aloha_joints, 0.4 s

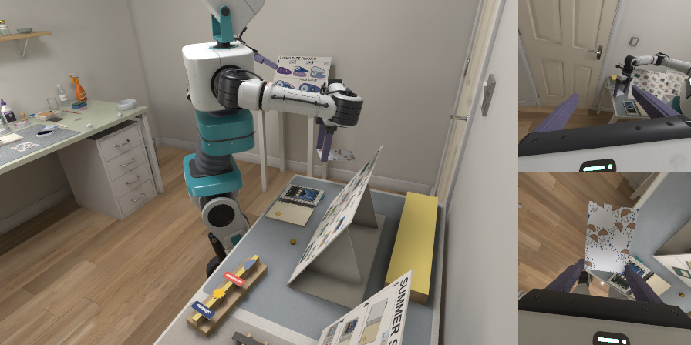R joints 79 28 -90 101 -94 87 87, 403 -83 130, -12 3 -99, -25 -97 0, 96. L joints -21 47 68 129 -55 89 -7, 314 314 416, 55 -76 -36, -66 -65 37, 128. Torso joints 388. Base. Camera -113 -1149 704, 20 85 -49, 96 -26 -6
[-0.358, 0.818, 1.190, 2.249, -0.964, 1.549, -0.130, 1.00, 1.371, 0.495, -1.563, 1.760, -1.633, 1.526, 1.513, 0.75, 0.388, 0.000, 0.000, 0.000]

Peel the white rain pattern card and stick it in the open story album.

[-0.358, 0.816, 1.196, 2.254, -0.961, 1.551, -0.128, 1.00, 1.374, 0.497, -1.563, 1.766, -1.634, 1.526, 1.510, 0.71, 0.388, -0.006, 0.000, -0.017]
